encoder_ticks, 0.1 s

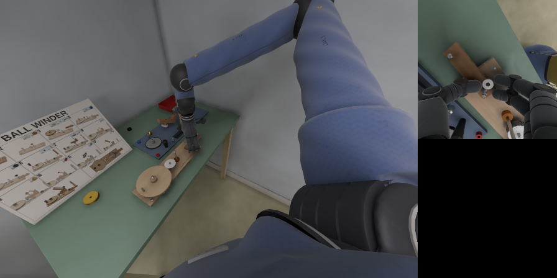R joints 116 39 -121 126 -67 9 0, 615 -184 32, -1 1 -100, -99 12 1, 21, tips 0 -22 158, 15 21 160, -15 21 160. Torso joints 588. Base. Camera 129 -42 577, 63 -32 -70, -45 -89 0
3372,2488,670,3477,1285,2150,2050,21,0,-22,158,15,21,160,-15,21,160,588,0,0,2048

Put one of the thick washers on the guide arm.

3372,2488,670,3476,1286,2150,2050,19,0,-19,158,15,18,160,-15,18,160,588,0,0,2048
